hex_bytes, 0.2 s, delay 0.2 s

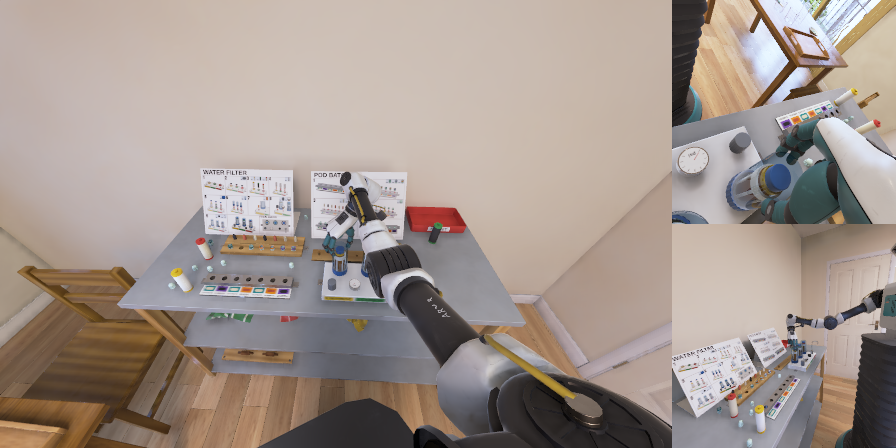R 13 569 542, 0 100 0, -87 0 -50, 49, tips 16 14 125, 25 78 125, 5 78 125, -10 43 56, -22 41 51. Base. Head -22 40. Camera 723, 0 65 76, 100 0 0

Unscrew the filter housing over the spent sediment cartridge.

80080180B8027FE97D56180279D8027F88548028018548038027FA818800800800800800800800800
